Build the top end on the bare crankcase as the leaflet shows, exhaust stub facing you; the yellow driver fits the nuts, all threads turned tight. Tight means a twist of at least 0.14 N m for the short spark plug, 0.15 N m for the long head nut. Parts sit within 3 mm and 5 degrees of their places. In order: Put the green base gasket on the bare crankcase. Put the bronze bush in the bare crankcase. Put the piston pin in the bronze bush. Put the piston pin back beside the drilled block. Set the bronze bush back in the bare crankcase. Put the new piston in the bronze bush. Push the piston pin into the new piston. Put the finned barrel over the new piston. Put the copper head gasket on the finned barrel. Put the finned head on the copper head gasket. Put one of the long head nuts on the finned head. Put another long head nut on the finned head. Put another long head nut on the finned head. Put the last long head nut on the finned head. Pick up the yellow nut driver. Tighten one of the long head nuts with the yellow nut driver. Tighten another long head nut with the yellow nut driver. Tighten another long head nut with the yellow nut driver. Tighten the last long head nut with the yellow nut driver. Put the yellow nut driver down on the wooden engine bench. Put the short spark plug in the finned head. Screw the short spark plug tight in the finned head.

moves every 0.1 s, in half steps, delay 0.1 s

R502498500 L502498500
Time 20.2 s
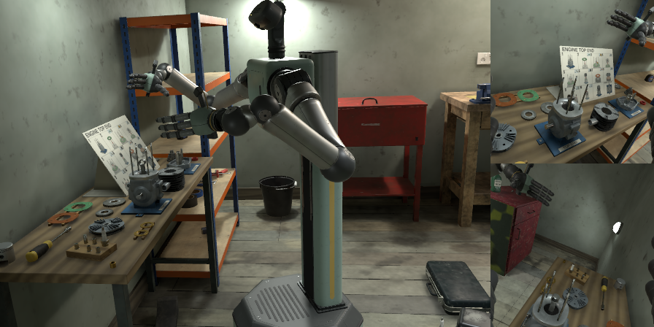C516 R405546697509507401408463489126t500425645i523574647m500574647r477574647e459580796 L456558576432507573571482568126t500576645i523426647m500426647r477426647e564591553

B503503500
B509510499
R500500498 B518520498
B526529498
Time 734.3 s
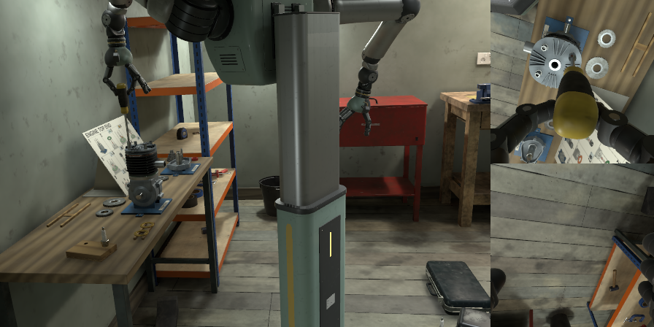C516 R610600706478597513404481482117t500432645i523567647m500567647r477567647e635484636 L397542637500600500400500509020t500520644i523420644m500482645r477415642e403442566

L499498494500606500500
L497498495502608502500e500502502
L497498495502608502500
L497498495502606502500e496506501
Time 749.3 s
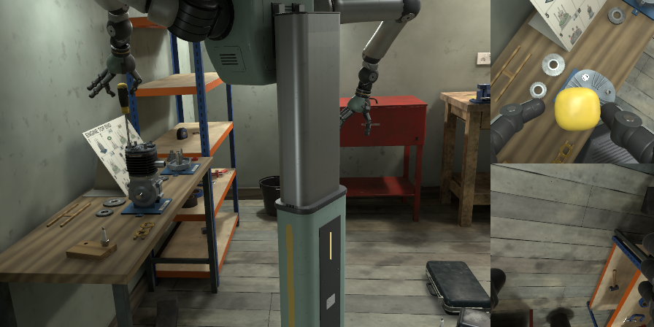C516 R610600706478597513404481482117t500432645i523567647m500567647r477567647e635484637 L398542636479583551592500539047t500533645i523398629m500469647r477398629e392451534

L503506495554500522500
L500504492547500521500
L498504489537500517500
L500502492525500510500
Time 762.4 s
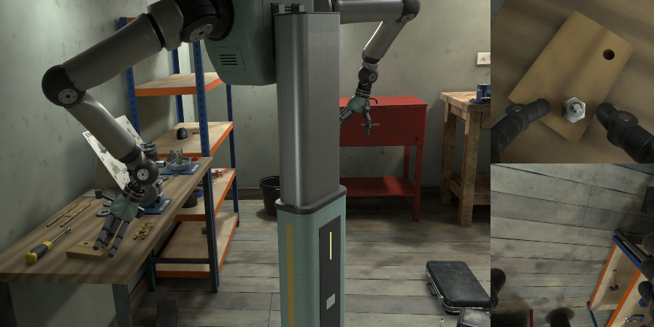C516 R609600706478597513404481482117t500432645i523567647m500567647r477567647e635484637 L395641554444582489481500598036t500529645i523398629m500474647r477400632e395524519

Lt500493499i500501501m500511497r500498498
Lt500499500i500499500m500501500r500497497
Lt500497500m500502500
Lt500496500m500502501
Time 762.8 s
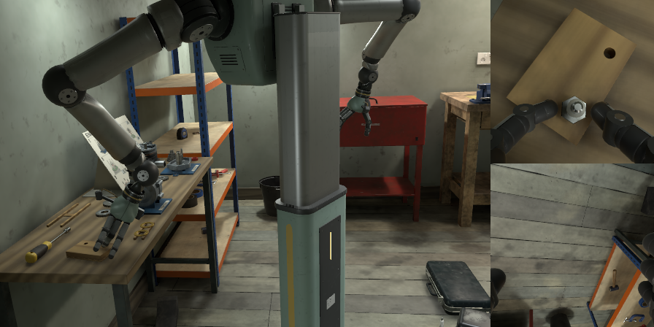C516 R610600706478597513404481482117t500432645i523567647m500567647r477567647e635484637 L395641554444582489481500598029t500525644i523397629m500479646r477401632e395524520

L502500498t500496501
Lt500496501m500504501
Lt500496500m500504500
Lt500498500m500505500
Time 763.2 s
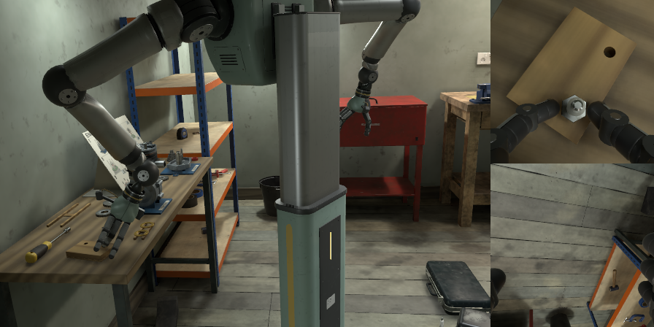C516 R609600706478597513404481482117t500432645i523567647m500567647r477567647e635484637 L395641554444582489481500598021t500521645i523397629m500483647r477401632e395524520

Lt500497499m500505499
Lt500492498i500504503m500511496r500499499
Lt500488496i500506505m500516493r500503502
Li500506505r500506504
Lt500488496i500506505m500516494r500506504
Li500506505r500503502
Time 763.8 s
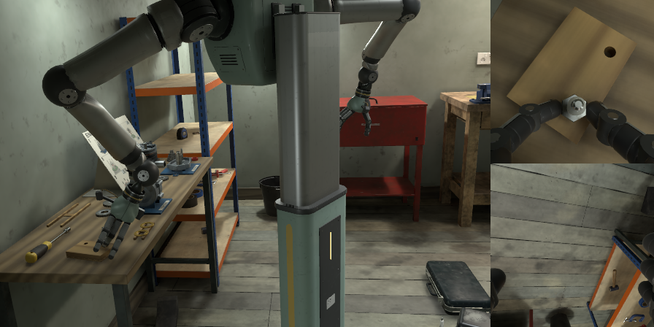C516 R609600706478597513404481482117t500432645i523567647m500567647r477567647e635484637 L395641554444582489481500598018t500520645i523403634m500484646r477408638e395524520

Li500507505
Lt500489496i500507504r500498499
Li500506504m500517493r500498499
Li500506504
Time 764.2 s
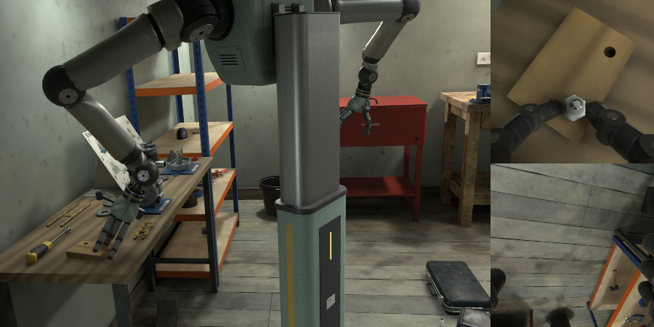C516 R609600706478597513404481482117t500432645i523567647m500567647r477567647e635484637 L395641554444582489481500598018t500520645i523411640m500484647r477413641e395524520

L500494498i500507504
L500484498i500503502
L500466498
L500450500500502500500t500492498i500501500m500512496
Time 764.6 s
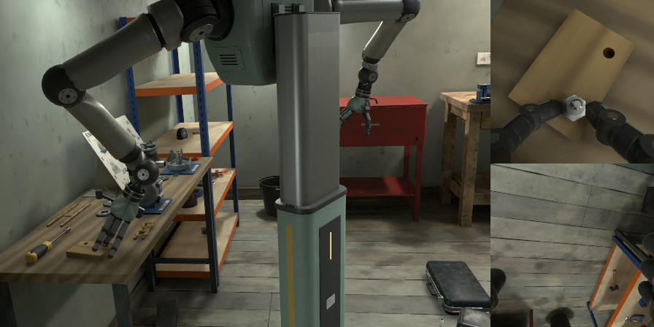C516 R609600706478597513404481482117t500432645i523567647m500567647r477567647e635484637 L395639554444582489481500598018t500520645i523416643m500484646r477411640e395523517

L505438522500508500500t500495498i500499499m500508497
L510434545500514500500r500498499
L513434562500520500500t500494498i500500499m500510497
L517440571500522500500t500492498i500502501m500511496r500499499e496516556
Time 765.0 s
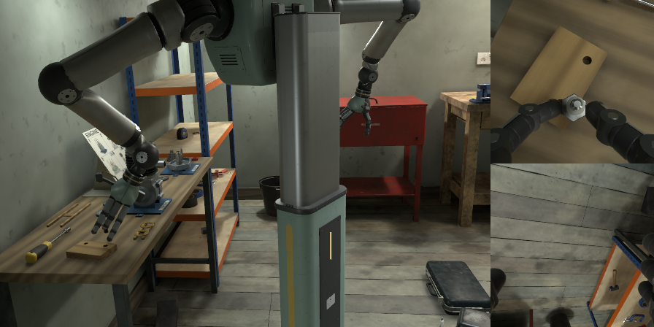C516 R609600706478597513404481482117t500432645i523567647m500567647r477567647e635484637 L397625561444583494489500599019t500520645i523416642m500483647r477411640e396524515

L515456561500518500500t500491497i500504502m500513495e473482605
L507470543500512500500t500490497i500504502m500515495r500500499e464448617
L498476526498508502500t500489496m500516494e472446598
L501476523498506502500i500503501m500517493e482458580
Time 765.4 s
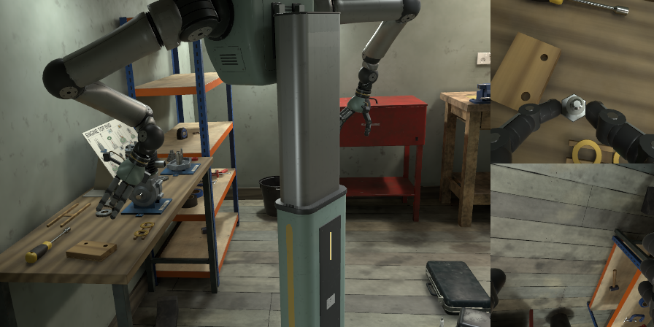C516 R609600706478597513404481482117t500432645i523567647m500567647r477567647e635484637 L399616573444583501502499600018t500520645i523420644m500484647r477414642e390516536

L505478522500506500500t500491497m500514495e492464564
L508470530500510500500r500496497e492460562
L511454552498518500500t500494498m500509497e495444579
L515440571498522500500t500495498i500498499m500508497r500494496e499426594
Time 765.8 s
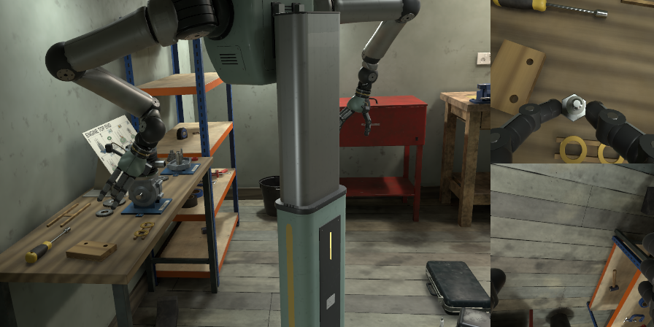C516 R609600706478597513404481482117t500432645i523567647m500567647r477567647e635484637 L400610579444583505509500600018t500520645i523422645m500484647r477416643e388506550

L517436580500522498500t500494498i500497499m500510496e507406596
L518436578500522498500t500495498i500496498m500508497r500493496e515398587
L516434575500524500500e517412563
L517436571500524500500i500497499r500495496e513434532
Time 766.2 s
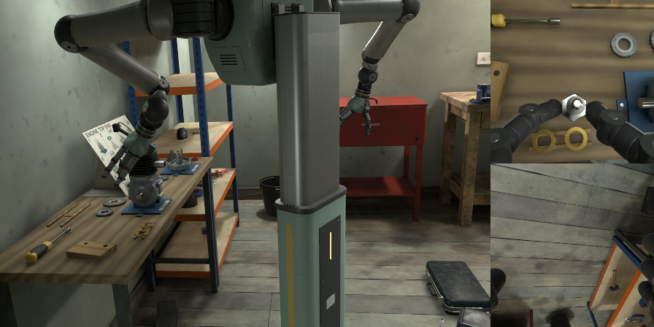C516 R609600706478597513404481482117t500432645i523567647m500567647r477567647e635484637 L404596597446583515526500597019t500520645i523419644m500483647r477412641e390487568

Re500502500 L516438573500524498500i500498499e509444516
L516442577500524498500i500498499r500500499
L517448582500526500500r500504502
L517454588502526500500r500506503
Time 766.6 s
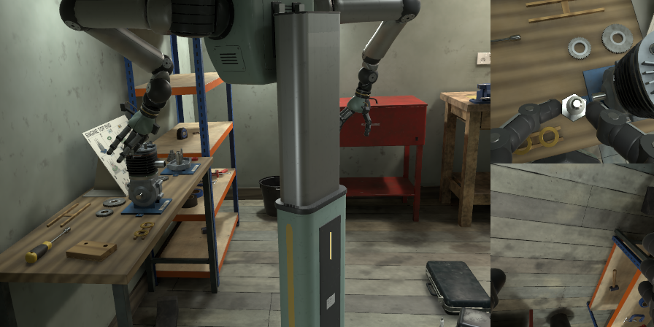C516 R609600706478597513404481482117t500432645i523567647m500567647r477567647e635484637 L407584614450583524543500590019t500520645i523417642m500483647r477410639e393476572

L521472591502524500500
L518482586502522502500
L513488569502518502500t500494498m500509497
L511492543502512502500i500501500m500508497r500502501
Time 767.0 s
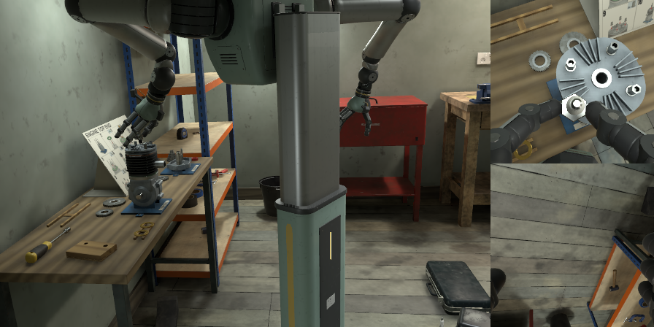C516 R610600706478597513404481482117t500432645i523567647m500567647r477567647e635484637 L411578634454583533558500581019t500520645i523416642m500483647r477415641e395474577

L504496517
Lr500501501
L501498496502500498500i500499500
hold
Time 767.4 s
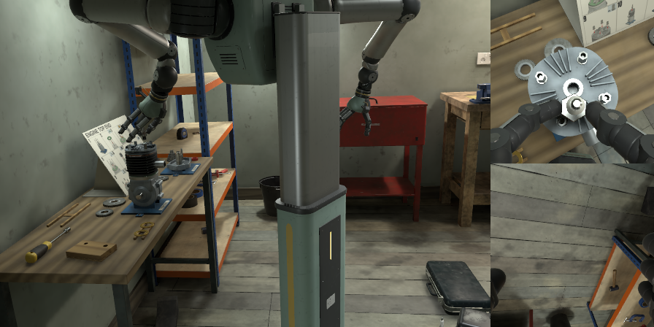C516 R609600706478597513404481482117t500432645i523567647m500567647r477567647e635484637 L412578638455582535561500579019t500520645i523417642m500483647r477416642e396474578

hold
L486508509
L473516519
L476522517
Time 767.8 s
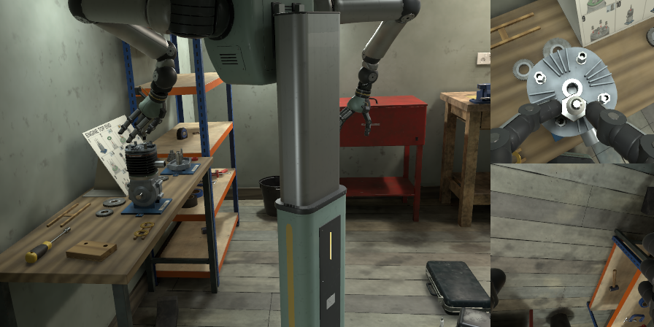C516 R610600706478597513404480482117t500432645i523567647m500567647r477567647e635484637 L410579640455582535561500579019t500520645i523416642m500483647r477416642e395476577

L483524511i500501500m500510496
L491516502i500502501r500502501
Li500503501
L501498496i500501500m500508498
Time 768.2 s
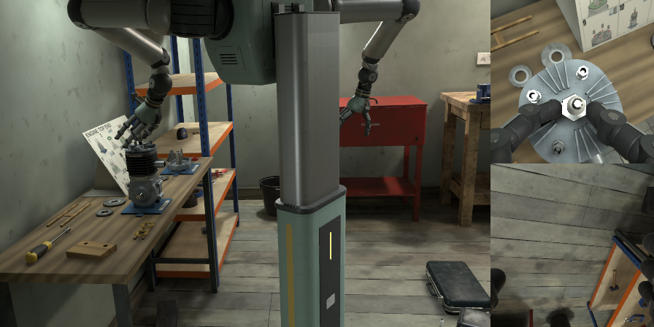C516 R609600706478597513404481482117t500432645i523567647m500567647r477567647e635484637 L407583643455582535561500579019t500520645i523417643m500484646r477417643e395479577

Li500499500r500499500
Li500498499
Lt500495499i500498499m500508497r500499499
hold
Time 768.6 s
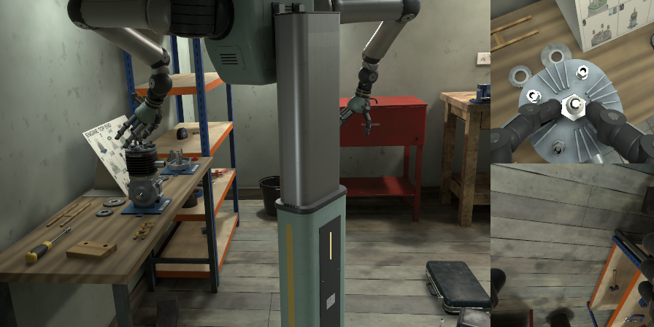C516 R610600706478597513404481482117t500432645i523567647m500567647r477567647e635484637 L407583642455582535561500579019t500520645i523417643m500483647r477416643e395479577

hold
L500502498
L500504498
L499506496
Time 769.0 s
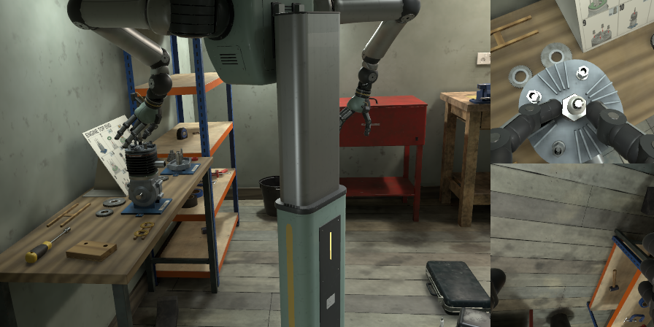C516 R609600706478597513404481482117t500432645i523567647m500567647r477567647e635484637 L407584643455582535561500579019t500520645i523416642m500484647r477417642e395479577

L499506496
L500508498
L500508498
L500506498
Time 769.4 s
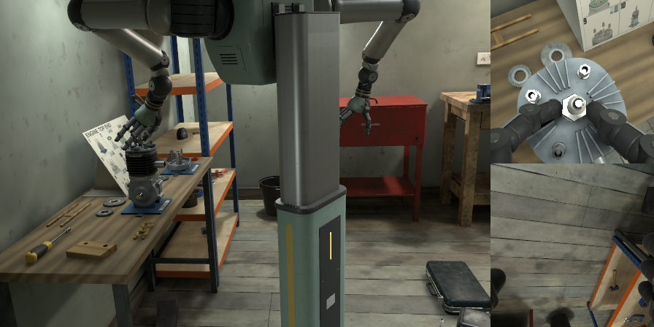C516 R609600706478597513404481482117t500432645i523567647m500567647r477567647e635484637 L407586643455582535561500579019t500520645i523416642m500484647r477417642e395480577

L500504498
L500502498
hold
Lt500494498i500501501m500510497
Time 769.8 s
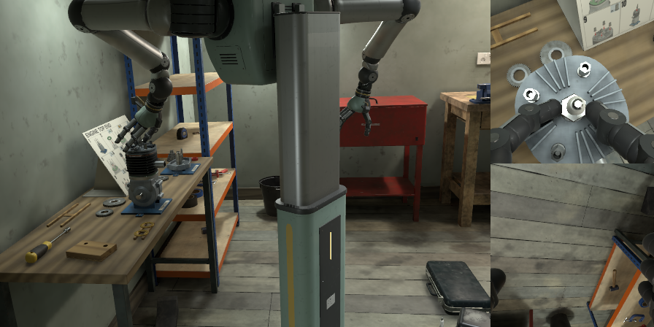C516 R610600706478597513404481482117t500432645i523567647m500567647r477567647e635484637 L407586642455582535561500579019t500520645i523416642m500483647r477417642e395481577

Lt500492497i500503502m500511496r500502501
Lt500491497i500504502m500513495r500504502
Lt500496499i500501500m500507498r500502501
Lt500501500i500498499m500500501r500499499
Lm500499500
Lt500501500r500498499
Lt500501500m500499499
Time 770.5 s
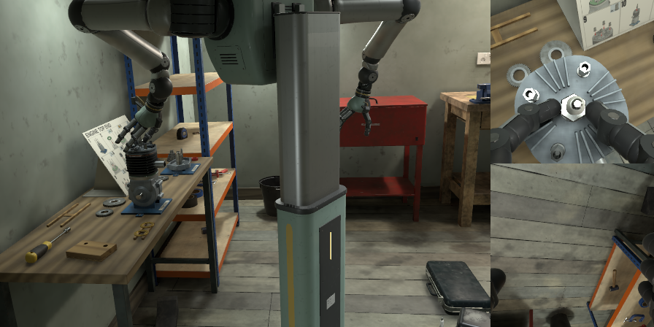C516 R609600706478597513404481482117t500432645i523567647m500567647r477567647e635484637 L407587643455582535561500579023t500521645i523416642m500481647r477417642e395481577

Lt500502500
Lt500506500i500499499m500495500r500499499
Lt500505500i500490494m500494500r500491495
Lt500503500i500487491m500496500r500486491
Li500486490
Li500490492r500491494
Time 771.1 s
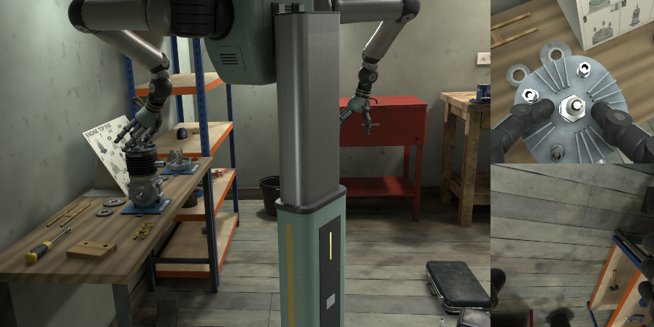C516 R609600706478597513404481482117t500432645i523567647m500567647r477567647e635484637 L407587643455582535561500579032t500526645i523407636m500476647r477407636e395481577

Lt500499500r500494496
L501496496500496500500i500496497r500495496
L500494498498484498500e515496526
L502494500497460493500r500498498
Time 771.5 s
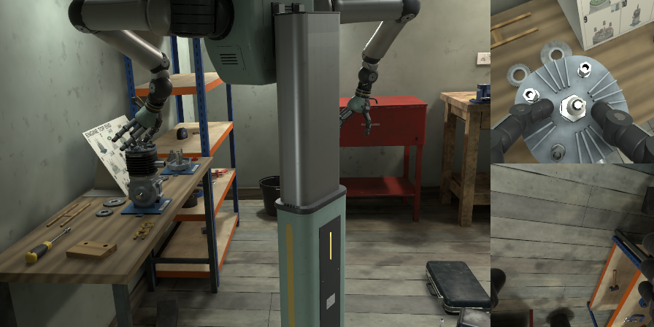C516 R609600706478597513404481482117t500432645i523567647m500567647r477567647e635484637 L407586642454582534559500581031t500525645i523398630m500476647r477399631e396481579

L503496503496428489500e560486587
L505496505495404487500e585464605
L503494507497394487500e588466593
L501494504501392486500e571482567
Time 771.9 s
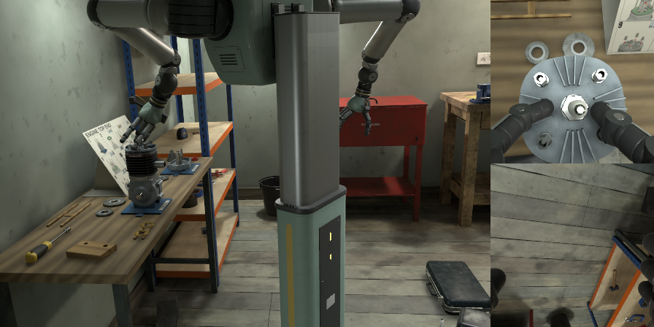C516 R610600706478597513404481482117t500432645i523567647m500567647r477567647e635484637 L407586643451587504506499600031t500525645i523398629m500476647r477398629e411476598

L498496502505392485500e552492544
L494496501507392485500e531512527
L492496498509392488500e517518516
L494498499511392488500e501524504
